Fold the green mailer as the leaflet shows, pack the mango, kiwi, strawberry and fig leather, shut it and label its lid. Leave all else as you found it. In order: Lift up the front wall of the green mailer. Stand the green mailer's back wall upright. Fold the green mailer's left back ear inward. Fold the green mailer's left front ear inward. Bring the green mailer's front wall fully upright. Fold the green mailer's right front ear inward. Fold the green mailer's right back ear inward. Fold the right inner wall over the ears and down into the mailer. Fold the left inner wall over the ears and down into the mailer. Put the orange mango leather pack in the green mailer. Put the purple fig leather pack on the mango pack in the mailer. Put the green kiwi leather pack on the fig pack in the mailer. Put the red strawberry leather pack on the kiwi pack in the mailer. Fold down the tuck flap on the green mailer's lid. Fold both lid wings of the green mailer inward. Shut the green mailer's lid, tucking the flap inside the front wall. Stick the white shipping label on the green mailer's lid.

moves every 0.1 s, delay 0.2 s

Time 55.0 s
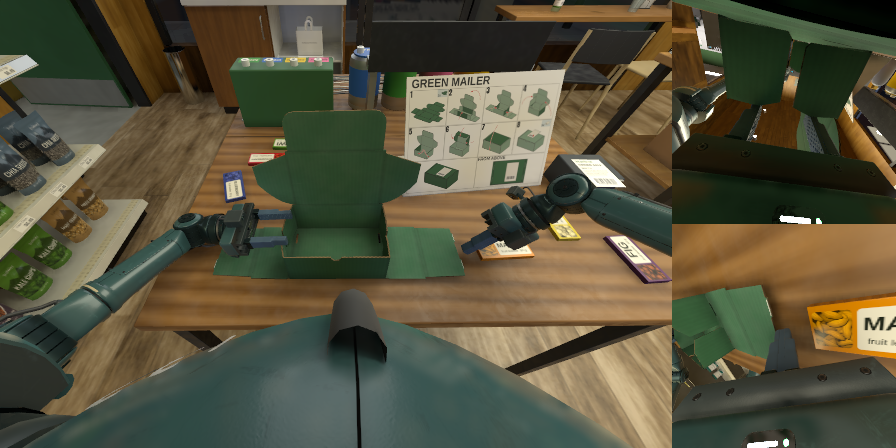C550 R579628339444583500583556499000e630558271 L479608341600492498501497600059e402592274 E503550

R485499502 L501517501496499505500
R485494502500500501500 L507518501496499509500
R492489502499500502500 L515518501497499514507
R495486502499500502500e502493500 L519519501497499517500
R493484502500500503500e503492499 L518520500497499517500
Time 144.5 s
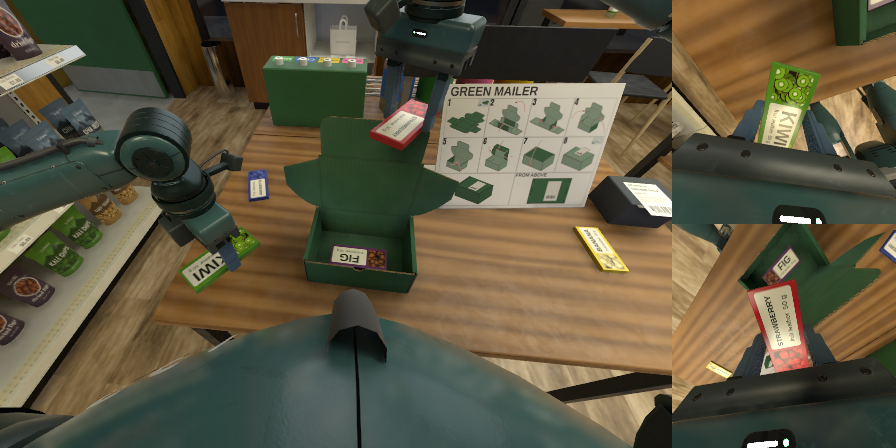C550 R532552346500600501422500563053e592516306 L458596315500600499575500434054e387553288 E503550

R520503485500518500500e522497486 L537504509500519499500
R519503485499518500500 L537503509501518500500
R519503485499519500500 L537503510501518500500
R520503485500519500500 L537503510500519499500
R520503485500519500500 L537503509500519499500
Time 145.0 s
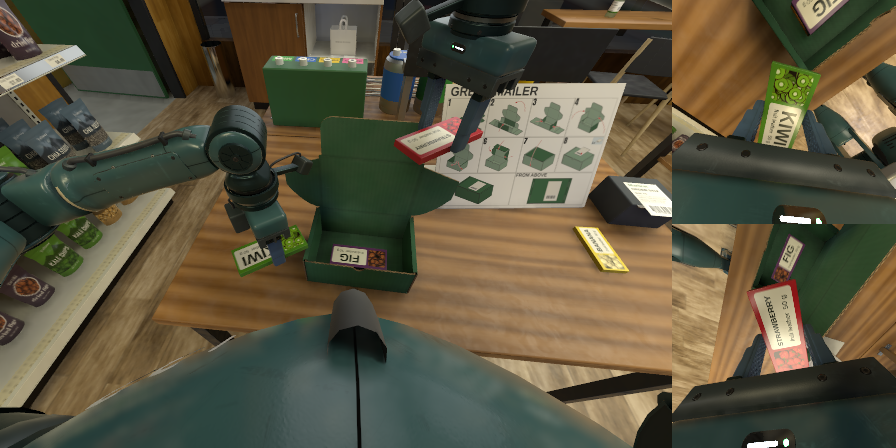C550 R543554338500600500449500586053e604516299 L478598321499600500548500412054e405557304 E503550

R520503484500518500500 L537503509500518500500
R520503484500518500500 L537503510500518500500
R520503485499519500500 L537503510500518499500e533496512
R519503485499519500500 L537503509500518499500e535494511
R519507485500519500500 L537503509501519500500
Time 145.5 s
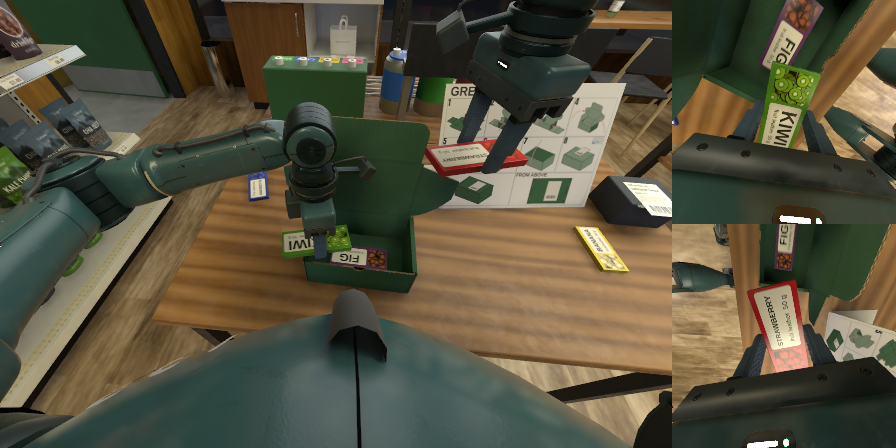C550 R554556329500600501482499598053e615517291 L498600326500600499514499401054e424558313 E503550

R519512486500518500500 L536506509501518500500
R517521487499512500500 L529519510500511499500
R515531489499506500500e515512483 L520533509
R514541490500503500500 L510542505
R513546491 L504542501
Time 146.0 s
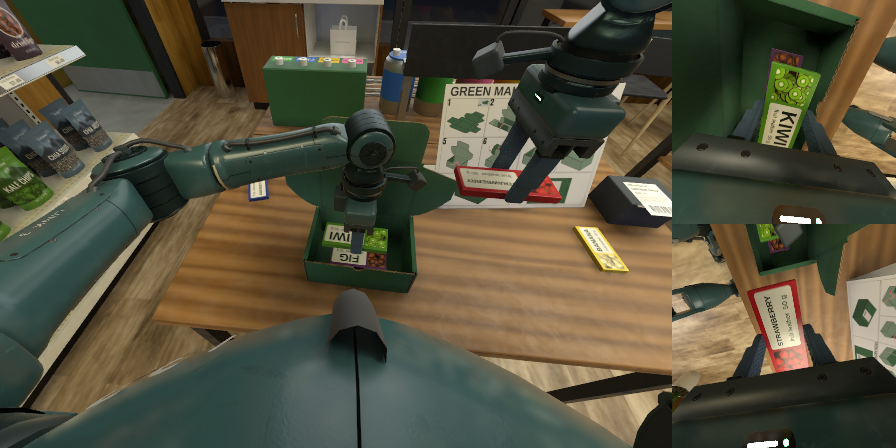C550 R564563322500600500511500599053e624521282 L516607332500600499486499401054e442557318 E503550

R512550491 L501531500
R512551491 L499517500500499500516
R512552490 L499506500
R511548491
R507530495e503506493 L500500500
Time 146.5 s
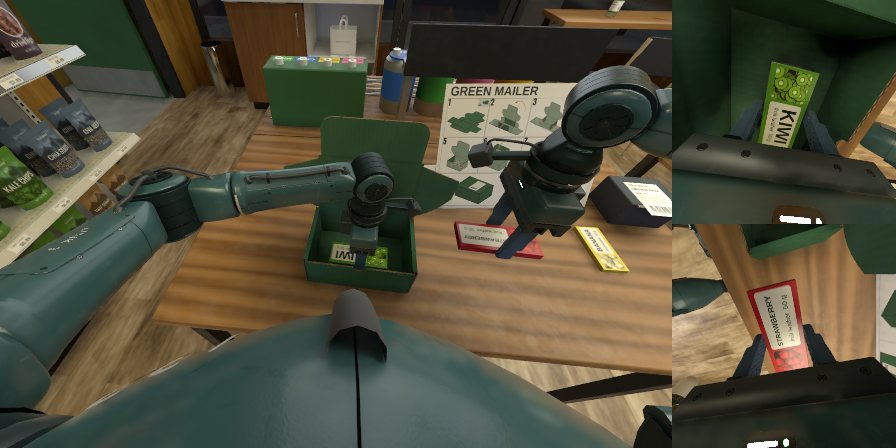C550 R571589317500600500513500599053e631532273 L518622332500600499487499401063e445566315 E503550

R503510499e501499498
hold
hold
hold
hold
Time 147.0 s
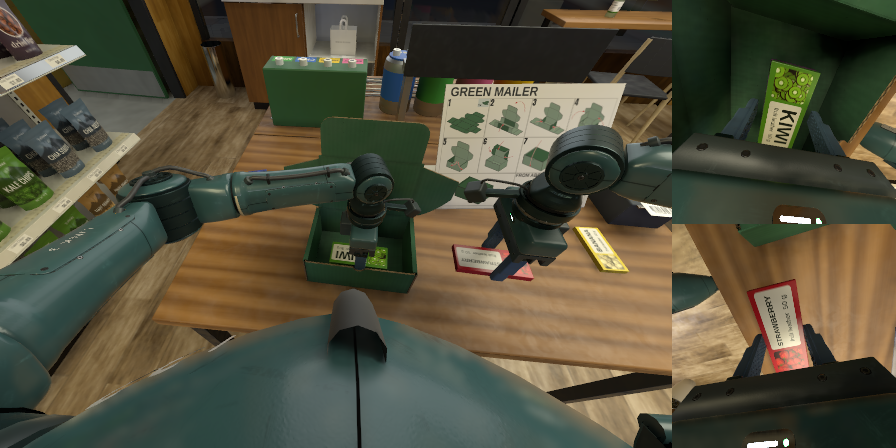C550 R574600315500600500513500599053e633536270 L518623332500600500487500401070e445566315 E503550

R499499500
hold
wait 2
R480500506 L500480499
R459500512 L498460498
R451501514 L493456496
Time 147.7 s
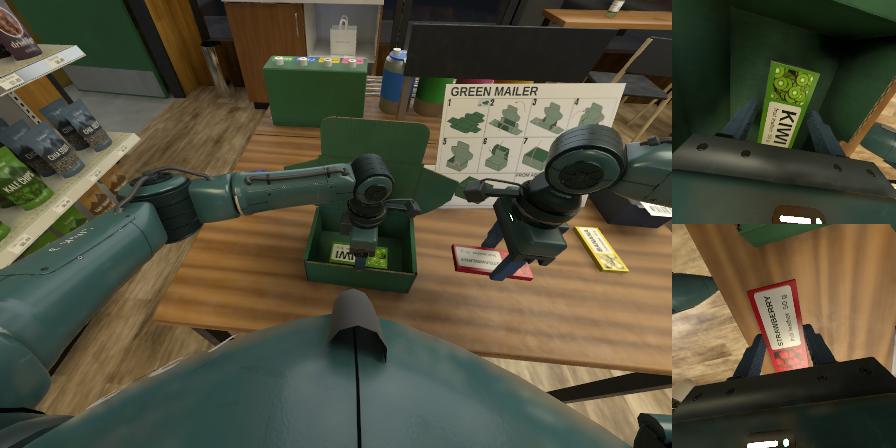C550 R574600315500600500513500599053e633536270 L518623332500600500487500401070e445566315 E503550

R451501514 L487462492500501500500
R452501514500499500500 L477470485
R452501513e463498537 L466478481500500500500e467490498
R452501513e460498534 L457487483
R452500514e460501530 L452494487
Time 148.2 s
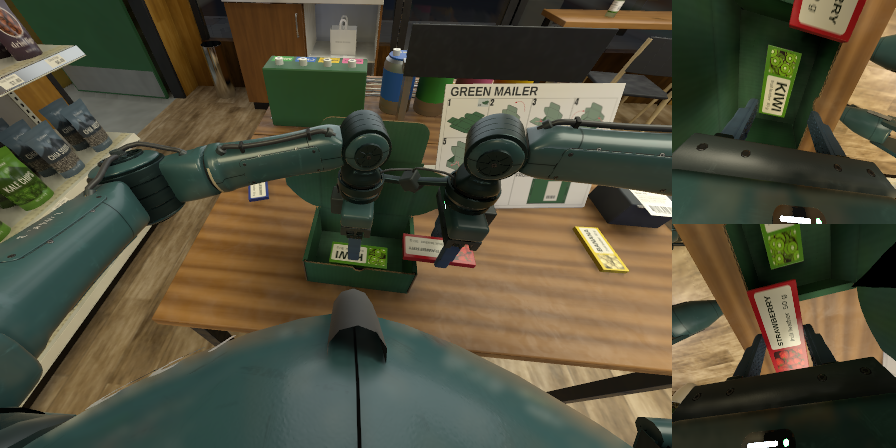C550 R549601322500600500512500599053e617536292 L512603328500600500487500401070e438558317 E503550

R452500514e457503527 L450498489
R454503513e457502523 L449498489500500501500
R466516513 L449496489
R480529512 L450496489
R492537508 L451497490
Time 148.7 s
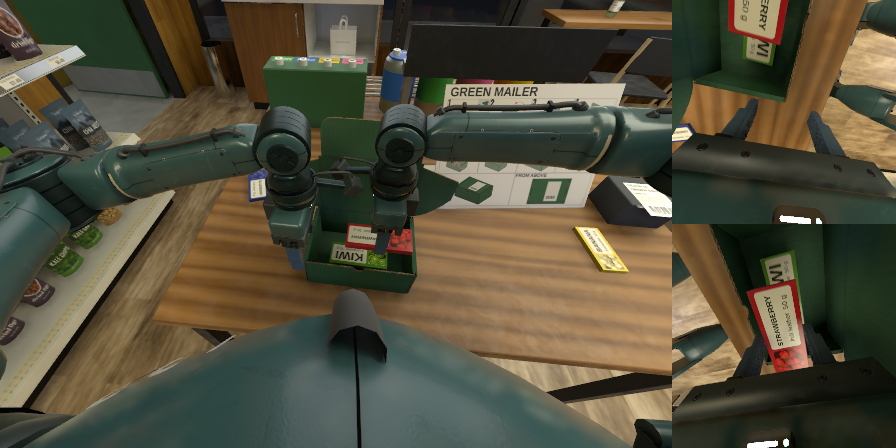C550 R526602328501600499512501599053e595537308 L490599321501600500487500401070e413556310 E503550

R497536504 L450497490
R500526501 L450496489
R500514500500500500518 L450496489
R500505500 L450497489
R500501500 L453497490
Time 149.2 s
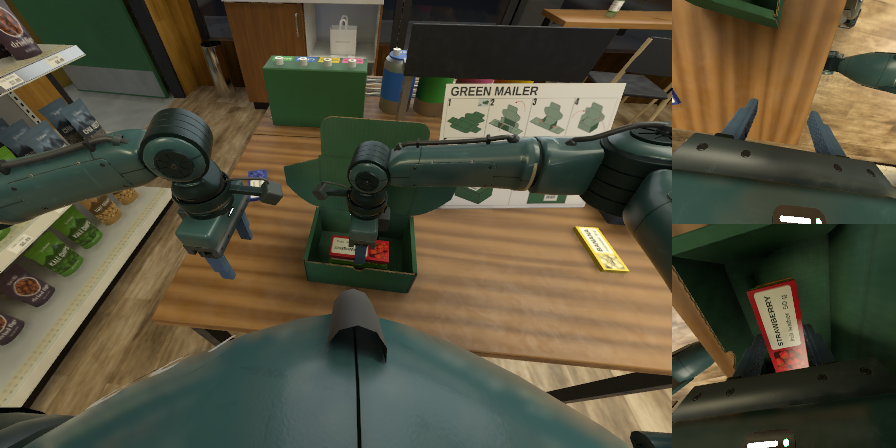C550 R518618332500600500512500599053e587546311 L460596314500600500487500401070e389552291 E503550

L471498494
L490499498
hold
hold
hold
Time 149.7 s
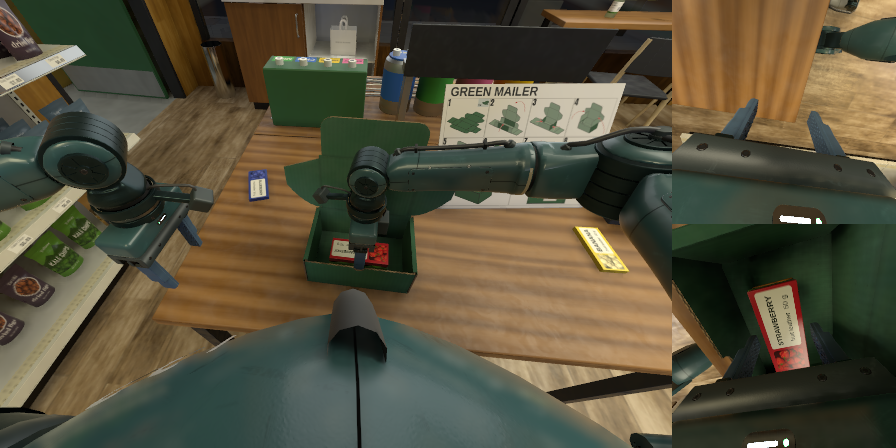C550 R517620332500600500512500599071e587547311 L441595310500600500487500401070e377546272 E503550

hold
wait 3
L501501501
hold
L500500500
hold
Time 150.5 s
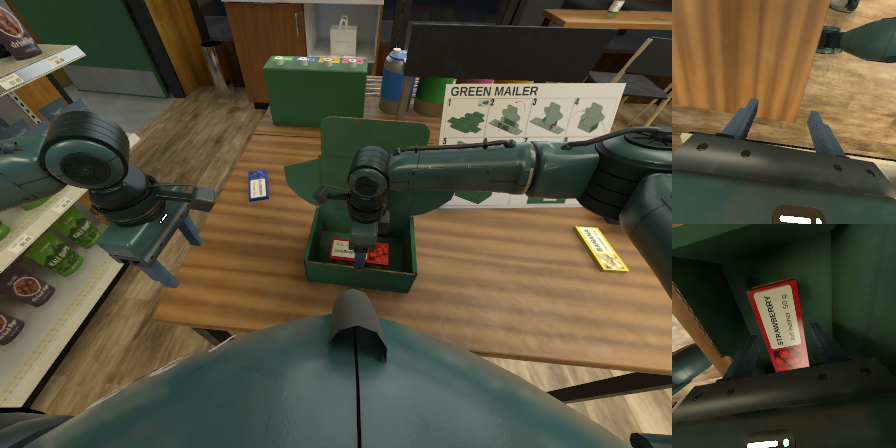C550 R518619332500600500512500599071e587547311 L441595311500600500487500401070e377546272 E503550

R500497499 L502498502500500499488
R500482499 L515487514499500493500
R501466498e505479500 L529475527498500486477
R505463492 L535470532497501483500
R511467486 L536469533497501483482e516500528
R519475479500500500500 L536469533498500483500e517498527
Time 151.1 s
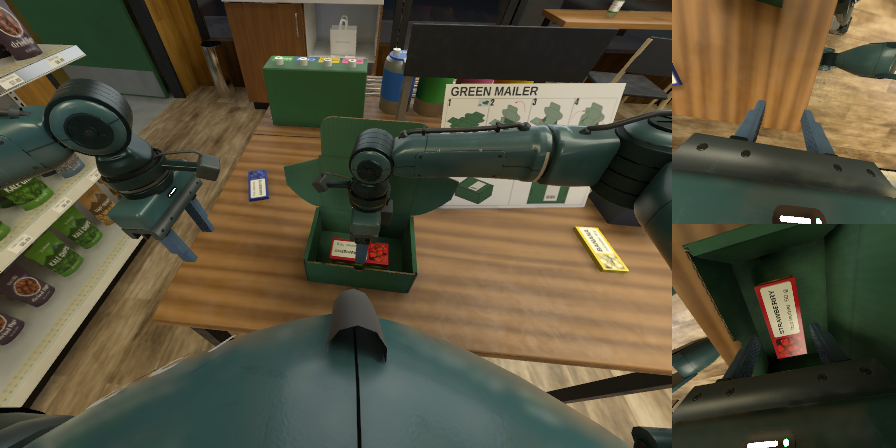C550 R518610331500600500512500599071e588542311 L449588318514599498487500401046e379546277 E503550

R525480475500500501500 L536469533498500482483
R532479479500500506500 L535468533497500482500
R536477486501500512494 L535467533498500482485
R538476490501500515500 L536468533498500483500
R538475491501499515500 L535468534498500483489
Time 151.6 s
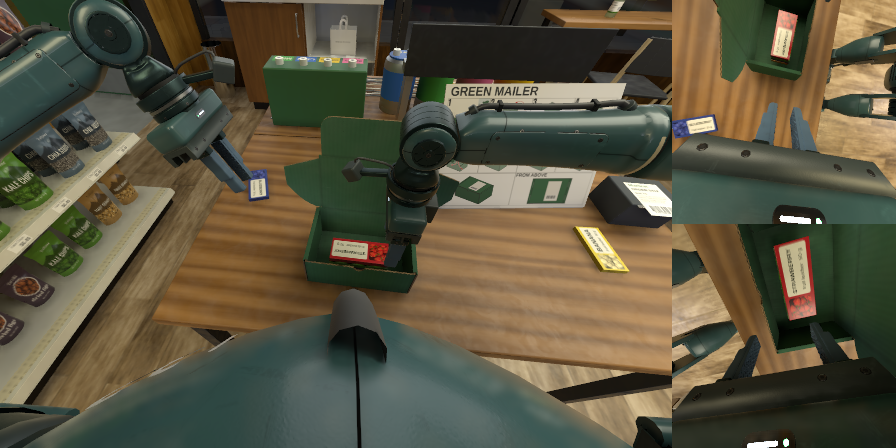C550 R531596321494600501512500599071e604535303 L468570337545589493487499401016e389546292 E503550

R537476495501499515500 L533473536498500486500
R536477500501500515494 L530480539499499489500
R535479509501501517500 L528489544500499494500
R534481517501501518500e520502459 L524497545500500498500e540489523
R533483524501501518500 L514501529
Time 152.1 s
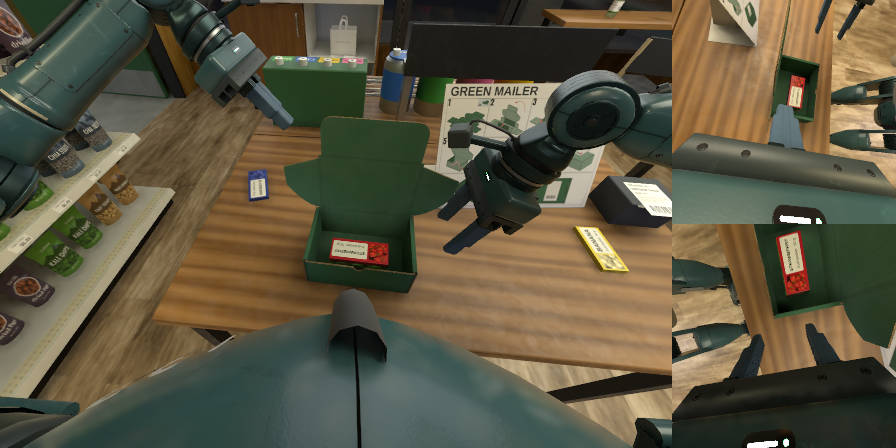C550 R551583319466594503512501599059e630536277 L486556357566575491487500401000e405546307 E503550

R530484529501501518494
R525486532501501517500
R519490535501501514500
R510496540501500508500 L500501501
R502500540500500503500
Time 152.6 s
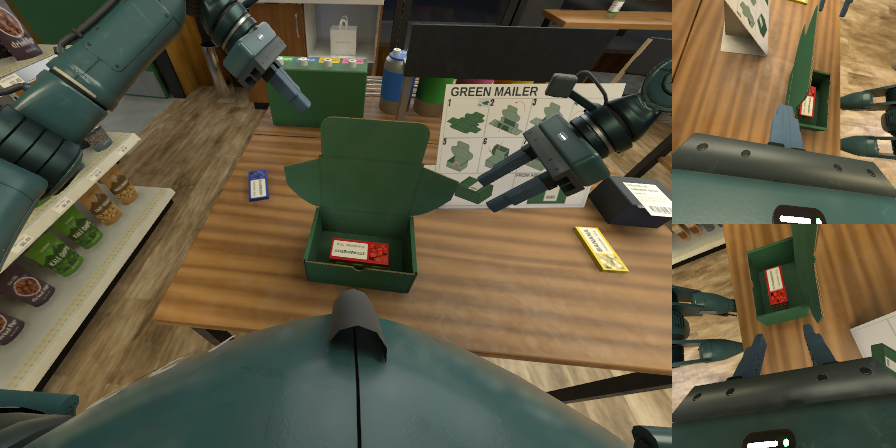C550 R566575332439579505513504599053e636538264 L491556367566574491486500401000e417543313 E503550

R499501525
R499501508
hold
hold
hold
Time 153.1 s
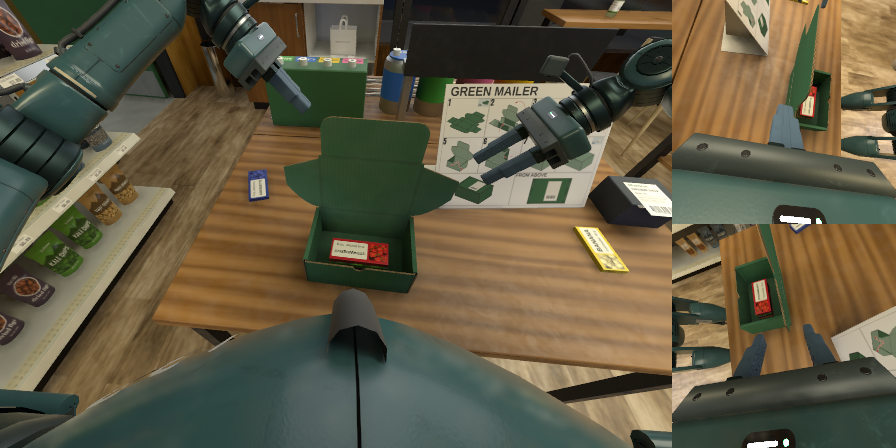C550 R568574347433574505513505599053e631540274 L491556367566574491486500401000e416543313 E503550

R500500500
R496504501e500496501 L509500499
R488513502501499500500e498501503 L527501498
R483519502501499500494e496506507 L540502497
R483521502e496506507 L544503496
R483520502500500500492 L543503494500499500500
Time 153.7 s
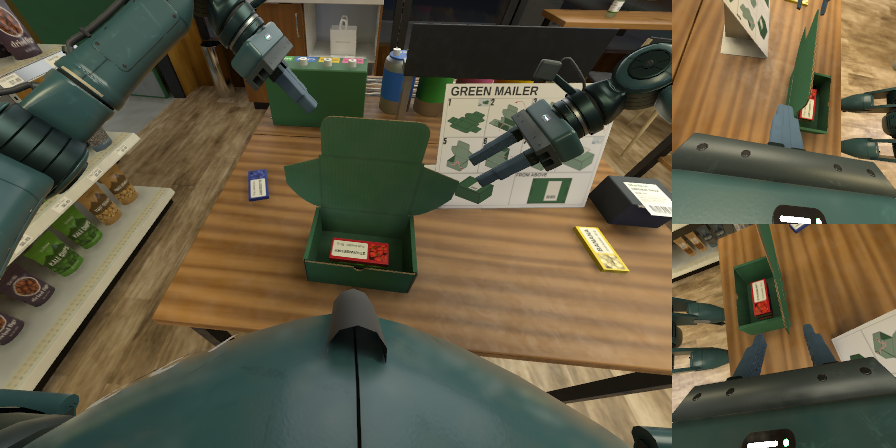C550 R567576347433574505513505599053e631539275 L494556367566574491487500401000e419543315 E503550

R482519501 L542503494
R486515501500500500487 L542504494
L542505493
R499501500500500500482 L542505491e525499503
L541507490e524498502
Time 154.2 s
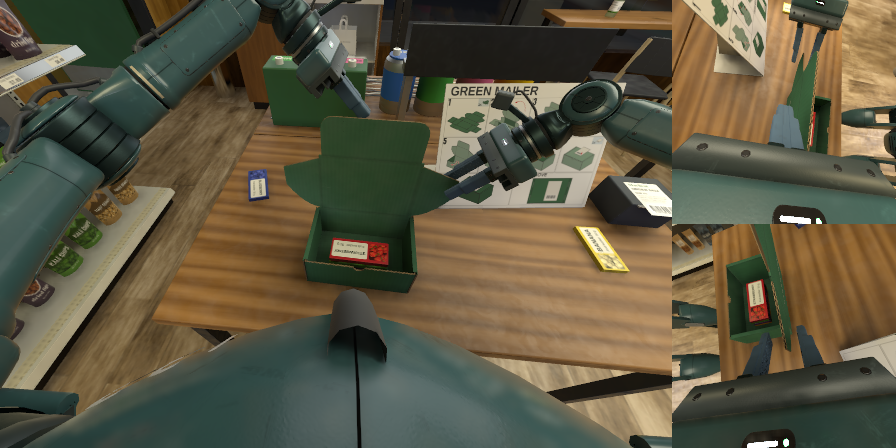C550 R557587348433574505512504599031e628543279 L519558364566575491487500401000e433543319 E503550

L531506491
L514503496
hold
hold
R501500500500500500487 L500500500
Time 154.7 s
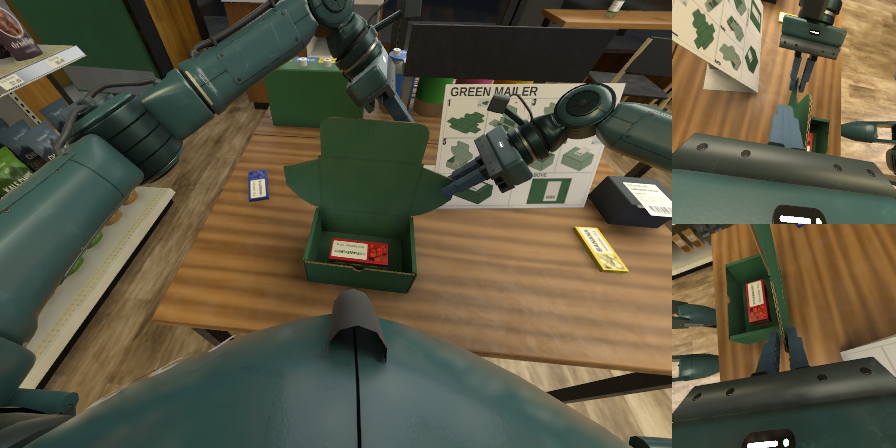C550 R556588348433574505512504599013e628543279 L537561360566575491487500401000e444543320 E503550

hold
hold
hold
R499500500
hold
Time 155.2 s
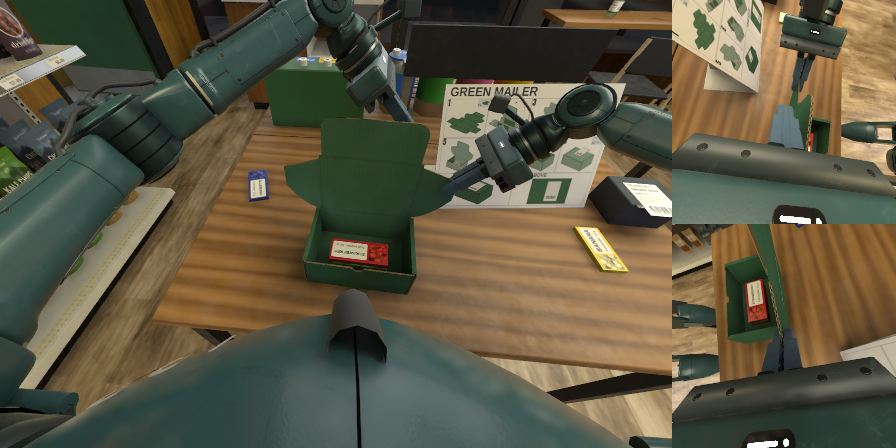C550 R557588348433574505512504599003e628543279 L537561360566574491487500401000e444543320 E503550

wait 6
L498500486500500501500
L496500473500500503500
L495503468501500505500
L495507469501500507500
L496515472501500508500
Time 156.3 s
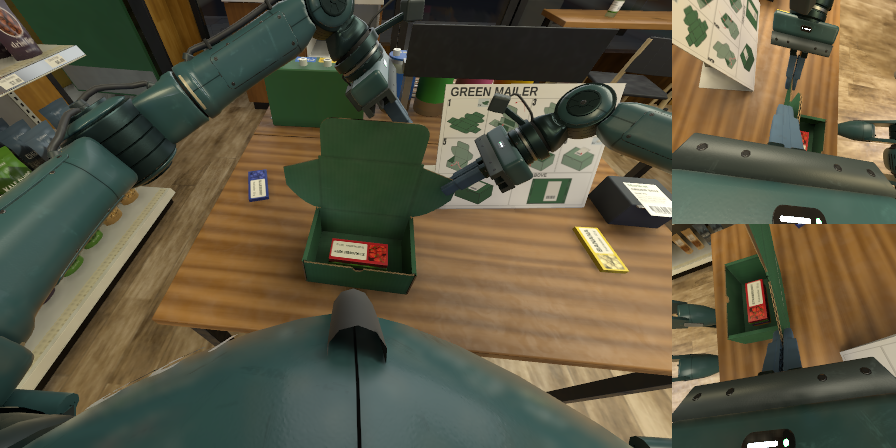C550 R556588348433574505512504599002e628543279 L536561355565576492487500401000e441544320 E503550

L496522475501501510500
L497528482501501511500e500498500
L497532488503500512500
L498534496507500511500
L500533502509500509500
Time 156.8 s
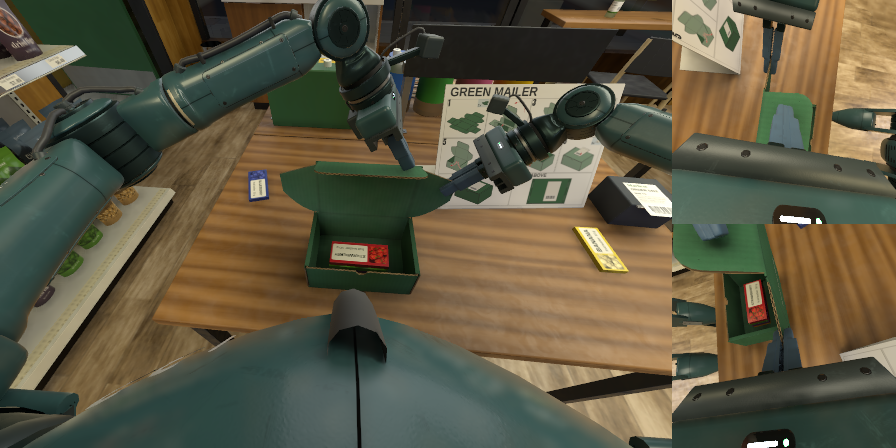C550 R556588347433574505510503599002e628543279 L535569342553585495488502401000e438544320 E503550

L500524503505500506500
L498510501
L485491499496500498500
L470478498492501495510
L457479503493501495507
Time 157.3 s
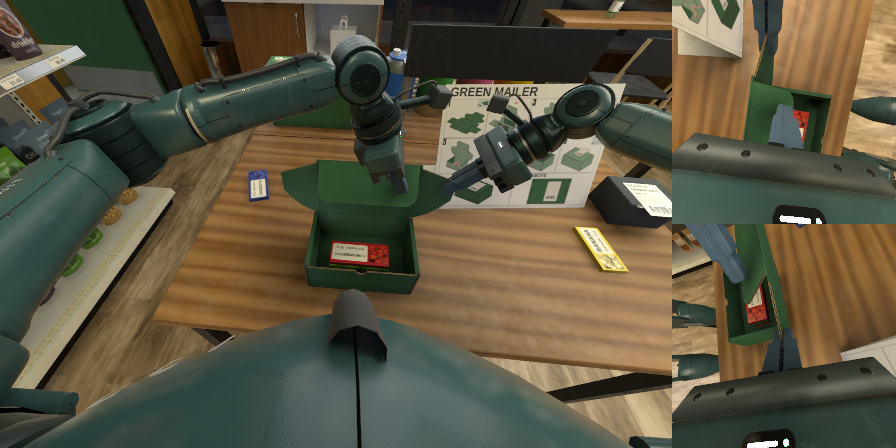C550 R556588348433574505511504599002e628543279 L534581341542590504487511401000e439544320 E503550

L453487507496500496506
L451492509497500498500e460501487
L451493509498500498506e461498485
L452493509498500498500
L453494509498500497510
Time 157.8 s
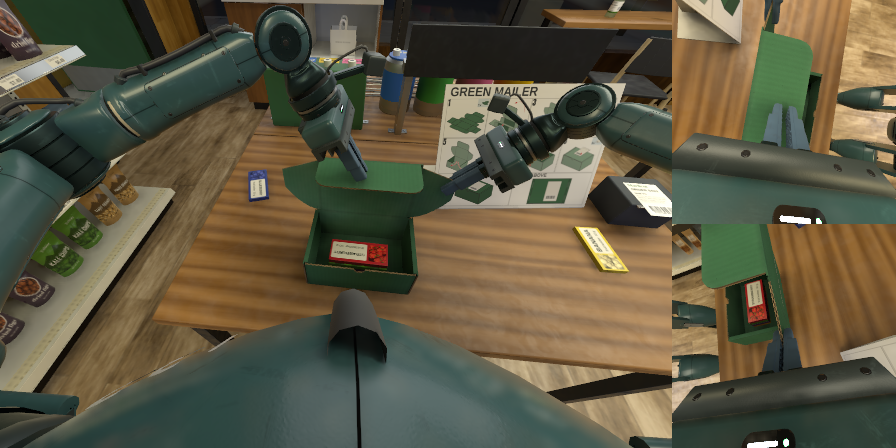C550 R556588348433574505512504599002e628543279 L513572342549587495487502401008e420545315 E503550

L455499511497501495500
L457506513496501493514
L460512515496501490500
L464516518496501488519
L476514525497501491500
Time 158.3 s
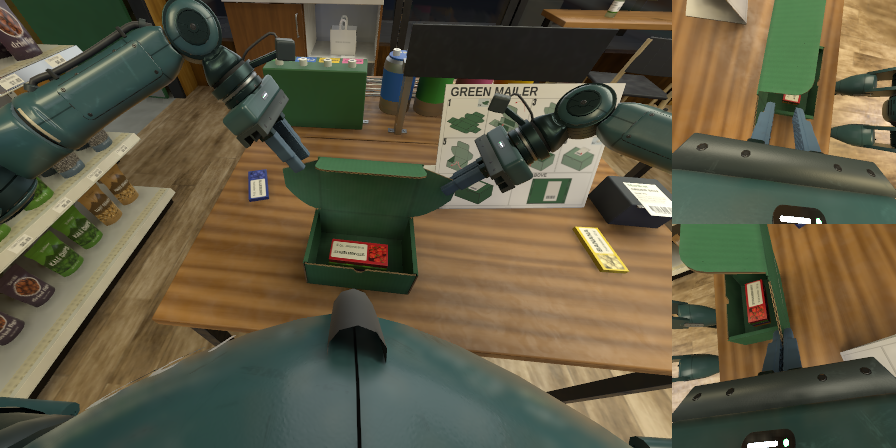C550 R556588348433574505512504599002e628543279 L488571348556582491487499401031e403548305 E503550

L489510529
L498505519
L501502507
hold
L500500500500500500500
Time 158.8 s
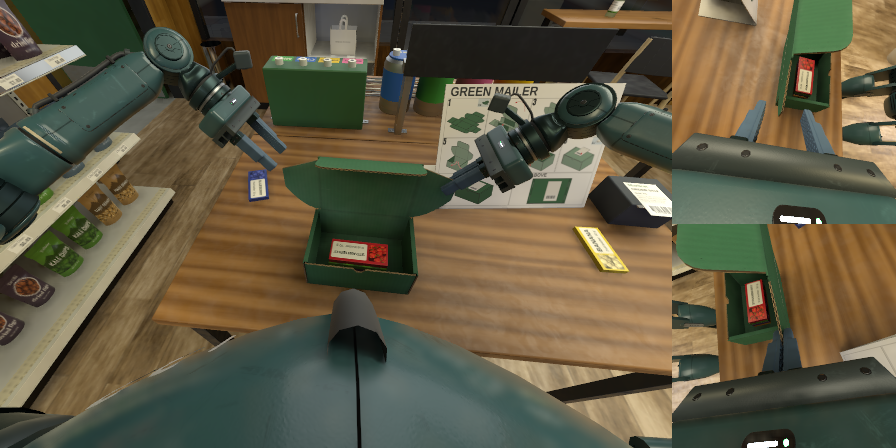C550 R556588348433574505512504599002e628543279 L476577359566574487485496401050e402553303 E503550

hold
L501502500500500500496
L507512497501499500500e498503498
L513523495501499500492e499508497
L515524495501499500500e501510498
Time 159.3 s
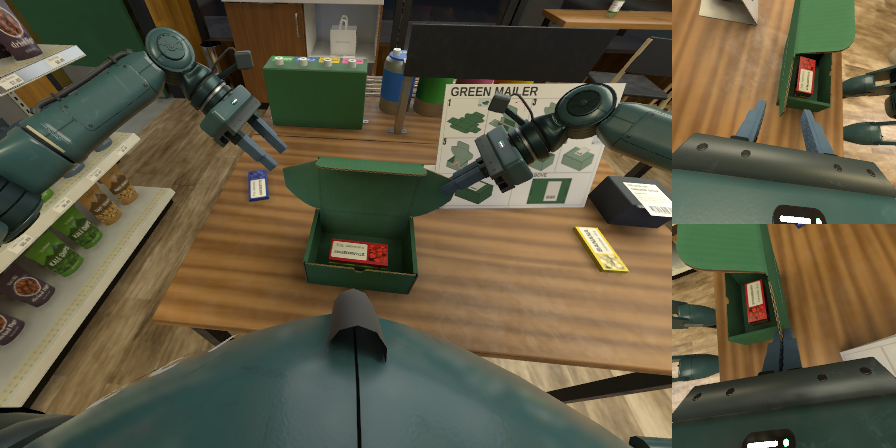C550 R556588348433574505512504599002e628543279 L476577359566574487485496401046e402553304 E503550

L515519496501499500488
L510511498
L505505500
L502502500
hold
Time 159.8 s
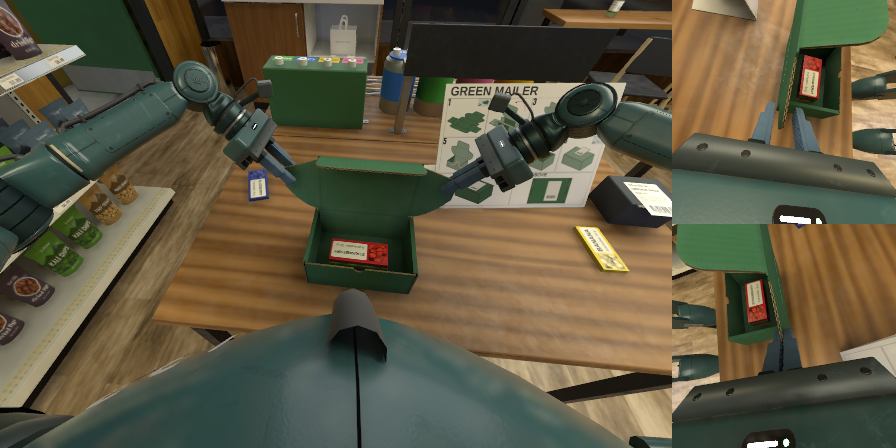C550 R556587348433574505512504599002e628543279 L483587357566575490486498401026e403557303 E503550

hold
L500500500500500500487
hold
hold
hold
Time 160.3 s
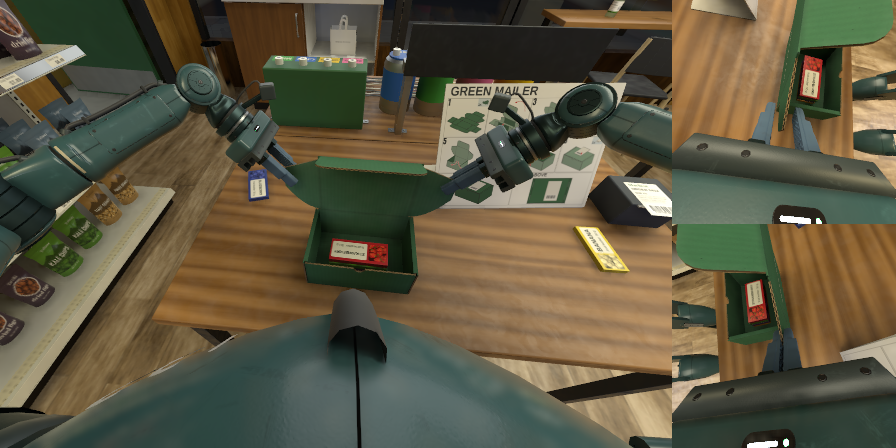C550 R556587348433574505512504599002e628543279 L484588357566574490486498401021e403557303 E503550

L500500500500500500487
hold
hold
hold
hold
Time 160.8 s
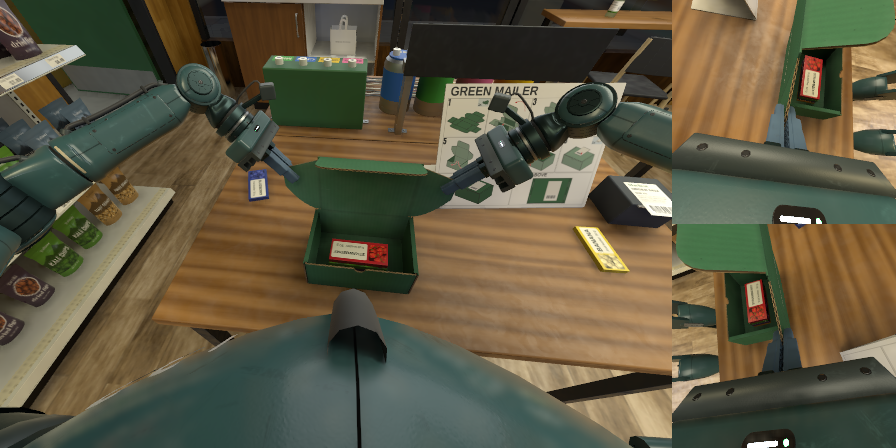C550 R556587348433574505512504599002e628543279 L484588357566575490487498401003e403557303 E503550

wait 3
R498500499500507499500 L500500499500493500500
R497501498500514498500 L500500498500484501500
R496501497500517498500 L501500497500481501500
R496501498500517498500 L502500497500481501500
R496501498500517498500 L502500497500481501500
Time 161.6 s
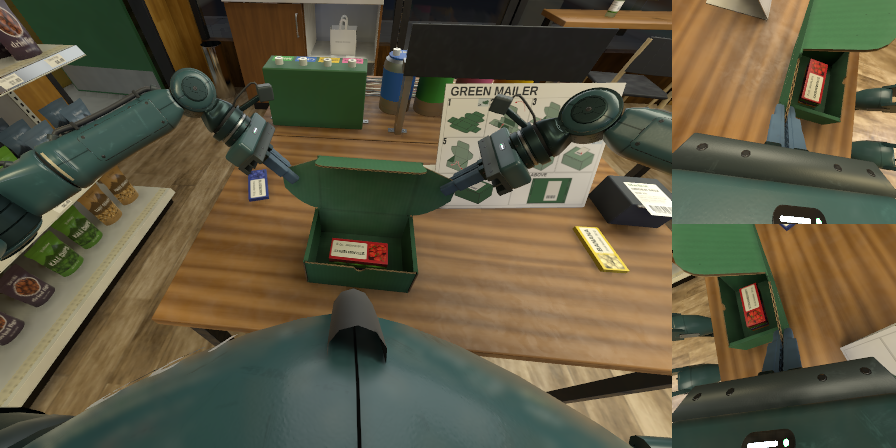C550 R556587347435574514525503597002e630543276 L483588357566575499502498400002e400557301 E503550

R495501498501517498500 L502500497500480501500
R494501499500517498500 L503500498500480501500
R494501501500517498500 L504500499500480501500
R494501502500517498500 L505501500500481501500e497494499
R493501502499517498500 L505501500500481501500
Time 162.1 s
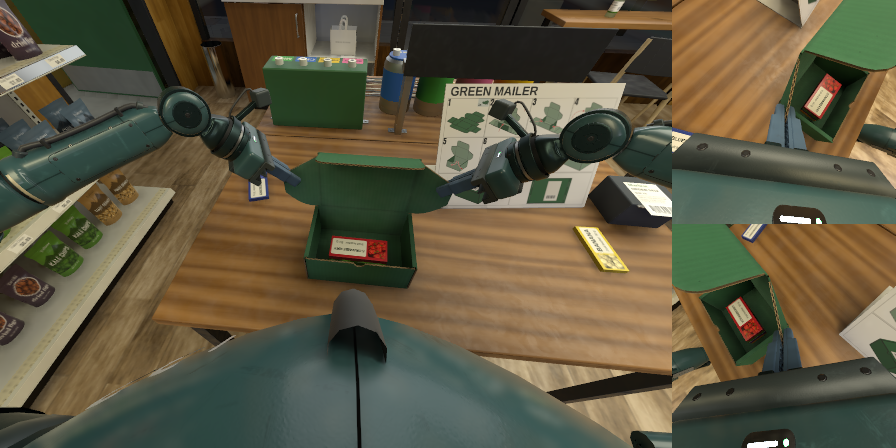C550 R554587347444575535555503584002e633541270 L484588355562575523537498407002e394556295 E503550

R493501502499517499500e496495508 L505501500500481501500
R493502502500516499500e496494509 L505501501500481501500
R493502503500517499500e494498513 L506501501500480501500e505502506
R492502505500517499500 L506501502500480501500e512505510
R492502506499517499500 L507501503499481501500
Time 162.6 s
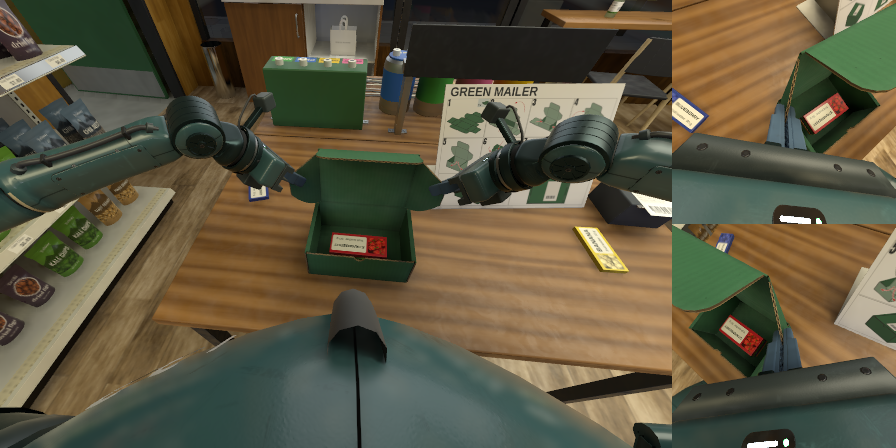C550 R551587348459575551579502561002e632538272 L486587355549575543567499426002e394554295 E503550

R492502506499517499500 L507501503499481501500
R492502506499517499500 L507501503500481501500
R492502506500517499500 L508501503500481500500
R492502506500518499500 L508501504501481500500
R492502507501518500500 L508501505501481500500
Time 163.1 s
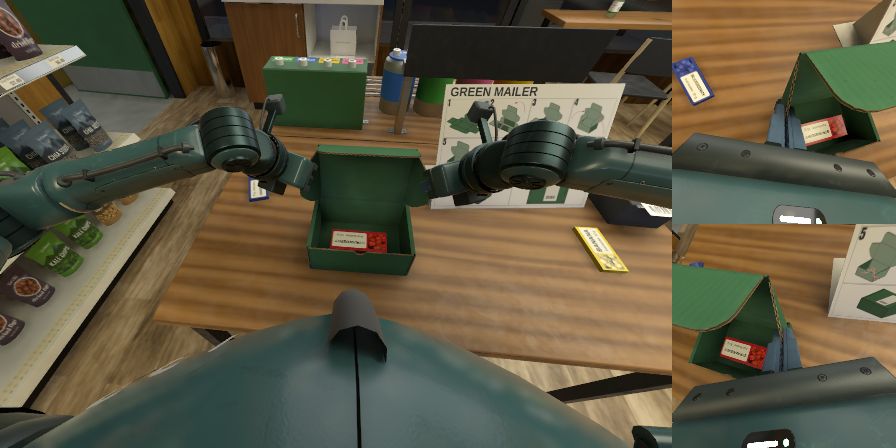C550 R548587350478576561595501532002e627540281 L490588356530576558589499455002e402557302 E503550

R492502508501517500500e479502524 L508502506502481500500
R492502508502517500500e479501523 L508502505502481500500
R492504507504516500500 L507503505504482499500
R493506506507514500500 L506505504507484499500
R494508502511511500500 L505507500511487498500
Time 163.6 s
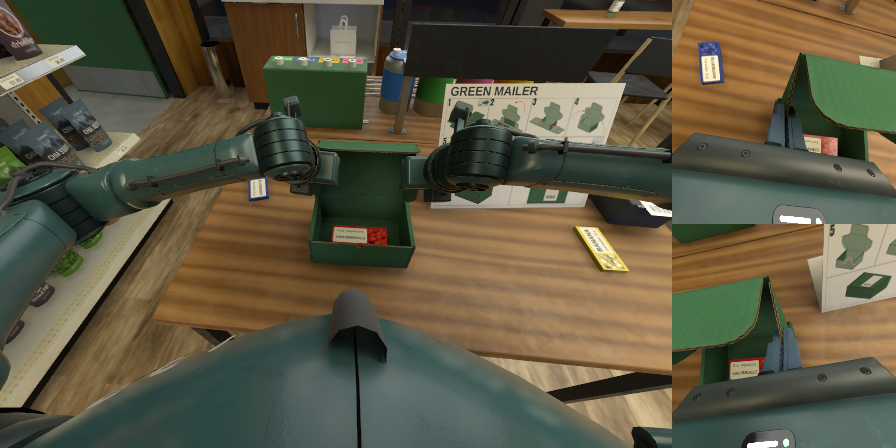C550 R544587353500574567600500499002e616541294 L494588358507574567599500489002e416561310 E503550

R496510497514508500500 L503509496514491498500e510511499
R498511493516504500500 L501511492516495498500e503511496
R499513491517502499500 L500512490517498498500e500513494
R499514490518501499500 L499514490518499499500e499515493
R500514491518500499500 L499514491518500499500e499515493
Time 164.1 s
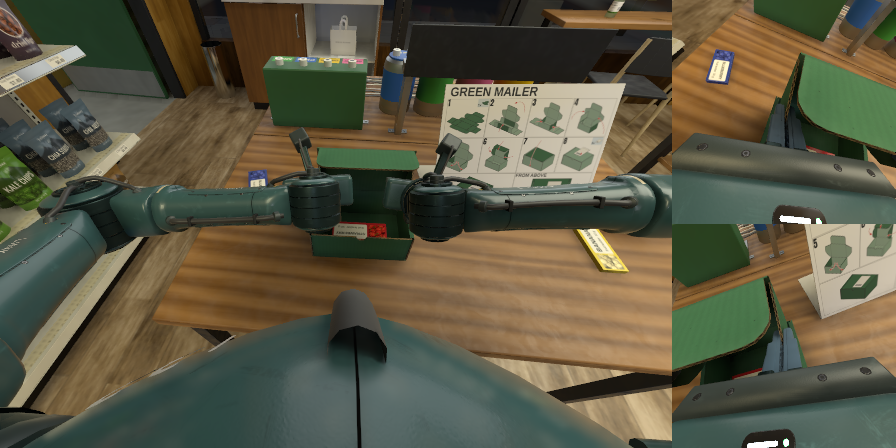C550 R541591352511554583599503484002e609548299 L496592356496554584600497507002e423566311 E503550

R500515491517499498500 L499515491518501499500e500515492
R501515492517499498500 L498515492518501500500e500514492
R501515493517498497500 L498516493518502500500e501513493
R501514494516497497500 L498515494517502501500
R501509496509498498500 L498510496510501501500
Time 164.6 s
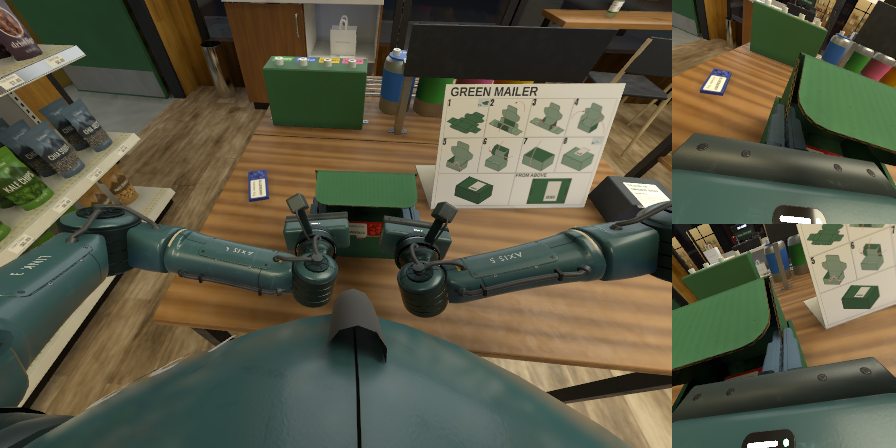C550 R541599347511521597599506488002e606560298 L496599351498521598600495503002e423574307 E503550

R500503499502500499500e500506497
hold
hold
L500502500500500500516
hold
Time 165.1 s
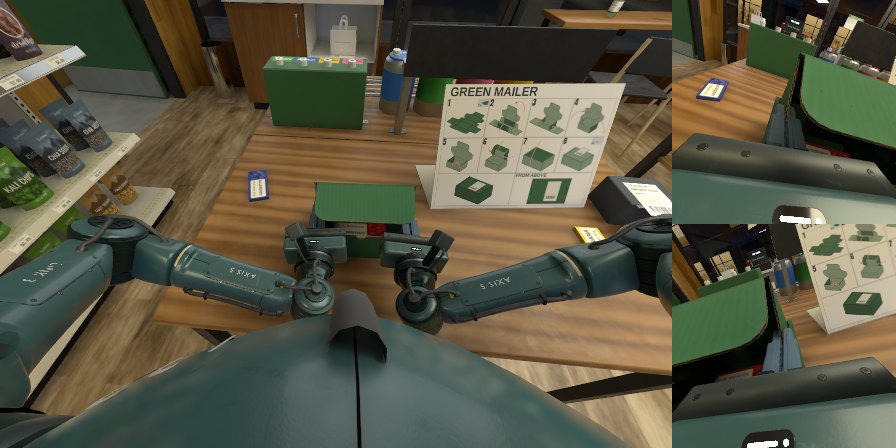C550 R541602346509508599599505491002e605566297 L495602350500508600600495500002e423577305 E503550

R500500500
hold
L500499498
L499498485
L498497473499500501500
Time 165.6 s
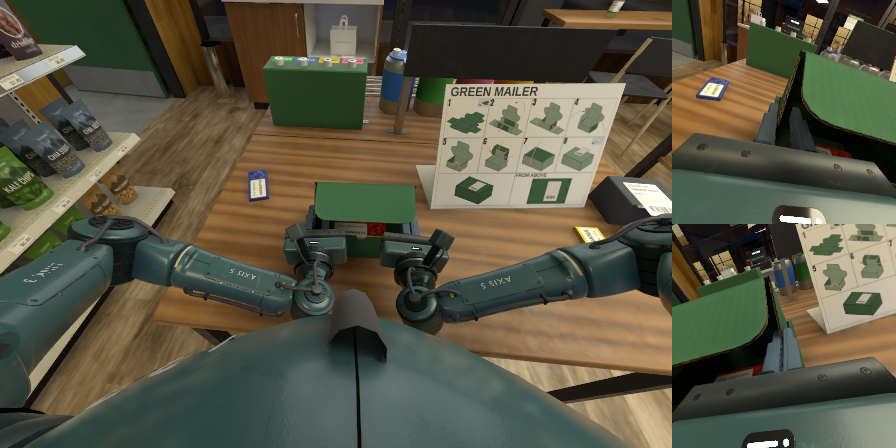C550 R541602346509509599599505490002e605565297 L495602349500508600600495500018e423577305 E503550

L490496477495500505500e488508490
L481495488491501509504
L476495494489502512500
L475494497488503514500
L481494501487504514500
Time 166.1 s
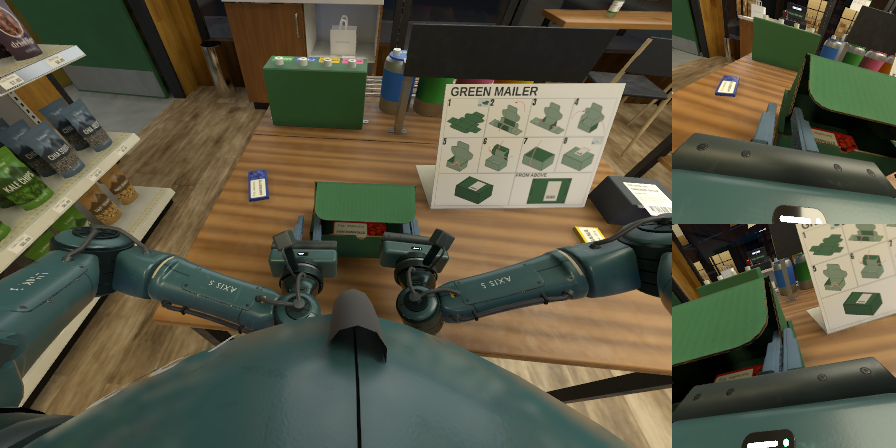C550 R541601346509509599599505491002e605565297 L490600340500518598600505499022e419579301 E503550

L489493506487504513500
L493493509487505513500e490475507
L493492509487506513504
L493492509487506513500
L494493508487506512500
